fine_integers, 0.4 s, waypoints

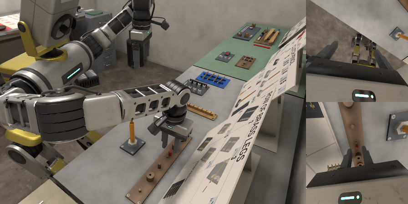R 490 -80 48, 0 0 -100, -97 26 0, 30. L 305 178 219, 0 0 -100, 0 -100 0, 110. Base. Camera 553 -541 562, -21 78 -59, 96 28 2
48966,-8022,4784,19139,-24859,6,3015,30545,17756,21889,31410,3,-3,11000,0,0,0

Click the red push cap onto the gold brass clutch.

49030,-7997,3802,18315,-25500,50,3015,30545,17775,21880,31410,3,-5,11000,-14,1,0
